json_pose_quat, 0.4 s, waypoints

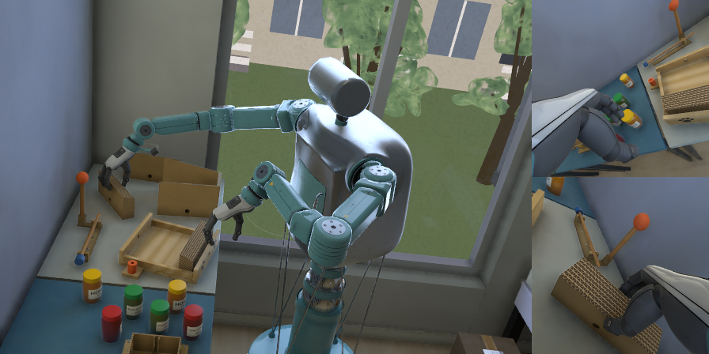R 660 -416 861, 0 0 -100, 96 26 0, 39, tips 15 18 124, 21 72 125, 4 72 125. L 460 138 993, 0 0 -100, -100 0 0, 55, tips 15 -12 124, 21 -82 125, 4 -82 125. Base. Camera 992 1443 1941, -39 -80 -46, -92 36 14
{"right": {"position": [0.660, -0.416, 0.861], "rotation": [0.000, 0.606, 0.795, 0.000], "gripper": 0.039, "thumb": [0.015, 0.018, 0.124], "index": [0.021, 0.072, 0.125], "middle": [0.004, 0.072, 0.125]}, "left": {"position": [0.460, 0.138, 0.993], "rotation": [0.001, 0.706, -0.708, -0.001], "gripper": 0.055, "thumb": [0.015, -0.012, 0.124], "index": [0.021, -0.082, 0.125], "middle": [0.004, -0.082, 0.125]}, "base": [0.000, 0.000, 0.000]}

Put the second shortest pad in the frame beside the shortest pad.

{"right": {"position": [0.647, -0.385, 0.941], "rotation": [0.005, 0.639, 0.770, -0.003], "gripper": 0.025, "thumb": [0.016, 0.028, 0.123], "index": [0.021, 0.066, 0.124], "middle": [0.004, 0.068, 0.124]}}
